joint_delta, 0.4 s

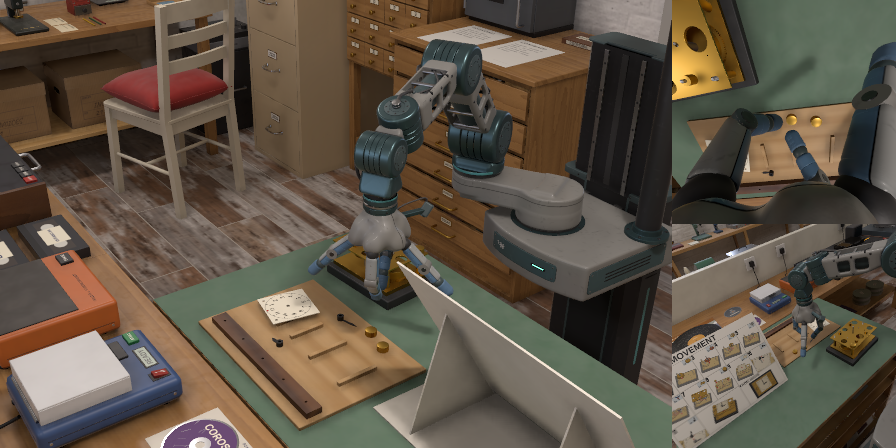R joints 63 -89 35 77 0 69 -13, 546 58 917, 0 0 -100, 77 64 0, 12, tips 0 -16 158, 124 0 138, 0 16 158, -124 0 138. Torso joints 544. Base. Camera 1292 1094 1725, -47 -75 -47, -84 54 -1

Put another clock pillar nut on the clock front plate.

R453546537460501499343501t500500500i499500501m500500500r501500501 B500500500
